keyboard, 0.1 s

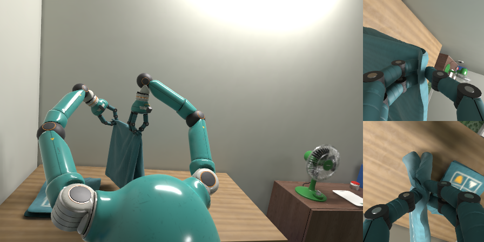R -168 271 1044, -3 100 -3, -74 -4 -67, 0, tips 0 -9 145, 12 8 146, -12 9 146. L -322 271 1216, 59 62 52, 46 -79 41, 4, tips 0 9 146, 12 -13 145, -12 -12 145. Base. Camera 669, 3 18 98, 99 -14 0

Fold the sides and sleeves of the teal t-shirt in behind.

R> a4 w5 q2 x1 L> a8 w1 q2 x4
